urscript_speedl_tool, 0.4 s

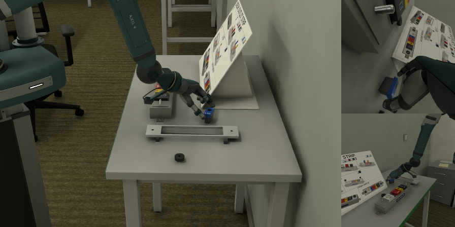R 105 648 1200, 65 69 -32, 44 0 90, 45, tips 15 5 124, 15 87 125, 6 43 74. Base. Camera 1536, -1 48 88, 100 2 0

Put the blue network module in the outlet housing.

speedl(in_tool([0.000, 0.000, 0.000, 0.00, 0.00, 0.00]), a=5)
rq_move(161)
set_thumb([0.000, 0.017, 0.000])
set_index([0.000, -0.018, 0.000])
set_middle([0.000, 0.000, 0.000])
set_base([0.000, 0.000, 0.000])
